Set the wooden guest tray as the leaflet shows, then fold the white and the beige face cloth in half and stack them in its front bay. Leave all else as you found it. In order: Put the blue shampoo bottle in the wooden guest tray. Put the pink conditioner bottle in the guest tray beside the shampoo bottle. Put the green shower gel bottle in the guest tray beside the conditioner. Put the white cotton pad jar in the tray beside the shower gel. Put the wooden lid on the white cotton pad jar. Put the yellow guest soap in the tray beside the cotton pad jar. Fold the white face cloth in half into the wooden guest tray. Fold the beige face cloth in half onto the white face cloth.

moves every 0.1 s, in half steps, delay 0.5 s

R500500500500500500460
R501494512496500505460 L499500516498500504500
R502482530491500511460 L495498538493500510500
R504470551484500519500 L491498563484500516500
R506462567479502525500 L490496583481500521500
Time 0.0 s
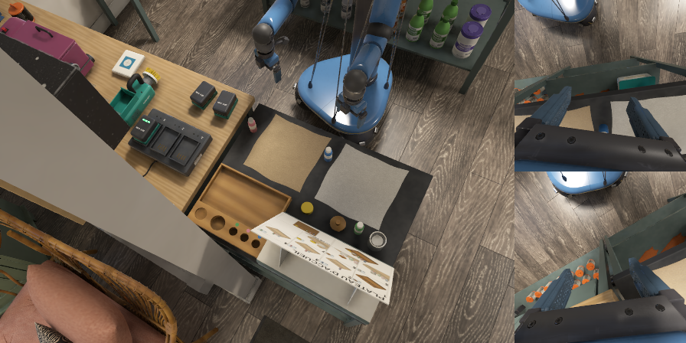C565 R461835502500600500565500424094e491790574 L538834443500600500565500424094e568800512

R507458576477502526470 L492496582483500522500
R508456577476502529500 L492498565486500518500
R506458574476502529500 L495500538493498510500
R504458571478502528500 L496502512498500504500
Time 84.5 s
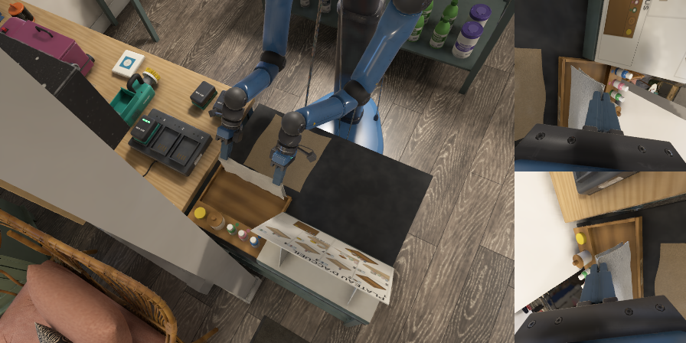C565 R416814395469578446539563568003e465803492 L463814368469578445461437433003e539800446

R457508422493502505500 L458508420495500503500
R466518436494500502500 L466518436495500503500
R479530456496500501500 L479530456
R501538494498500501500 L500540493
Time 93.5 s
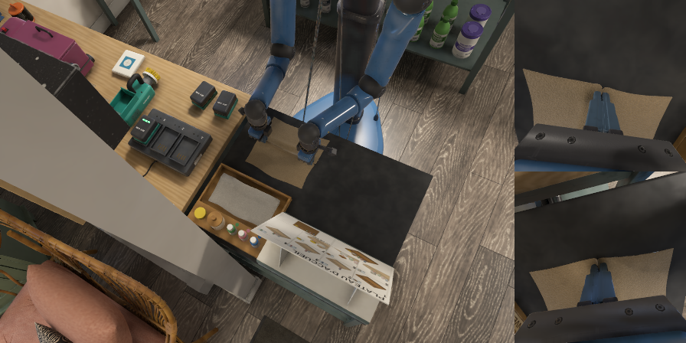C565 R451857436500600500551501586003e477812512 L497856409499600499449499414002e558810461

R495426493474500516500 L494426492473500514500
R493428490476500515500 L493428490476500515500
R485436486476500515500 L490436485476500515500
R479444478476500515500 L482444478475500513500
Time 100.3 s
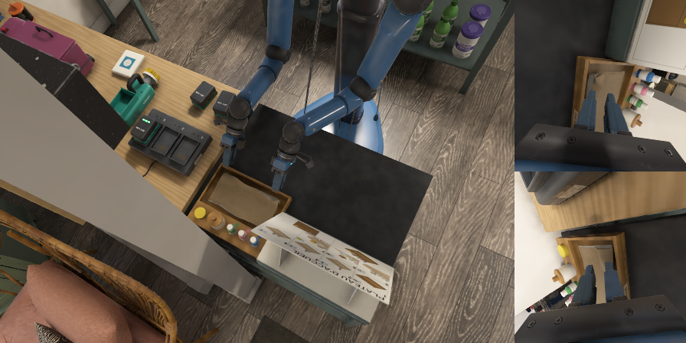C565 R419836405467576443538566565019e473811510 L467837378467576443462435434018e550808458

R522478538505500497500 L519478538507500495500
R511488519503500498500 L509490520
hold
hold
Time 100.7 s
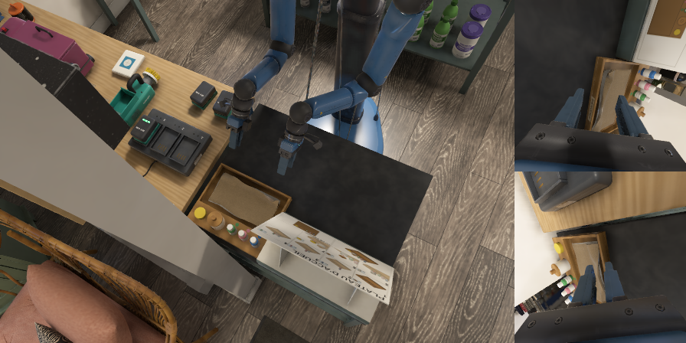C565 R429827421470580448540560569028e478813518 L476827394470580448460440430060e556811464

hold
hold
hold
hold
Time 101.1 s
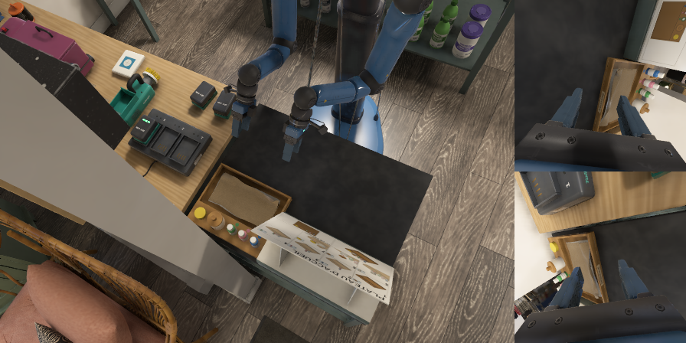C565 R433823428472583451541556571060e479813520 L480823401472583451459444428060e557811465

hold
hold
hold
hold
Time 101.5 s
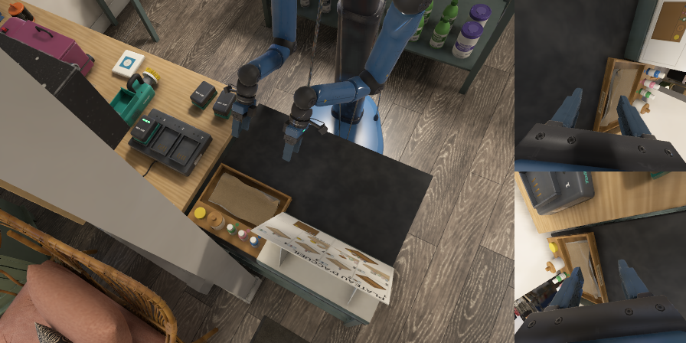C565 R433823428472583451541556572060e479813520 L480823401472583451459444428060e557811465

hold
hold
hold
hold
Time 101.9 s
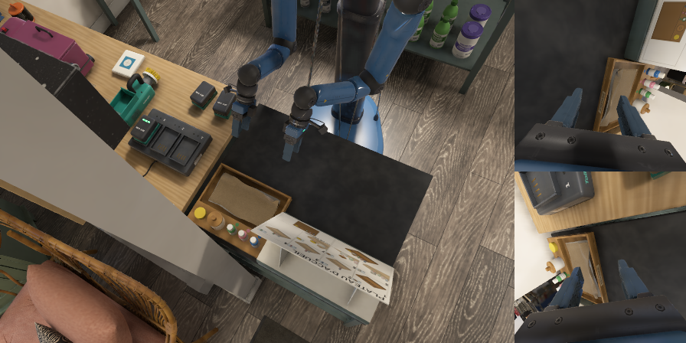C565 R433823428472583451541556572060e479813520 L480823401472583451459444428060e557811465

hold
hold
hold
hold
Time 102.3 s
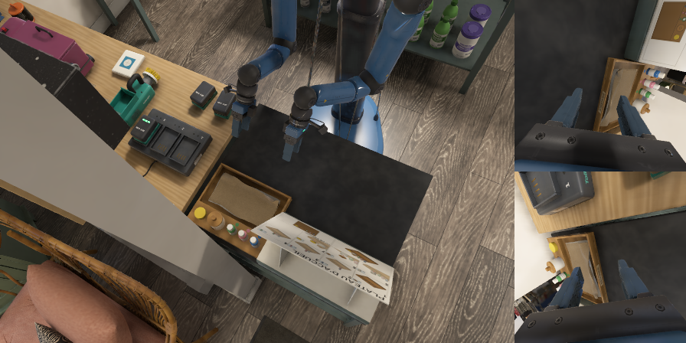C565 R433823428472583451541556572060e479813520 L480823401472583451459444428060e557811465

done
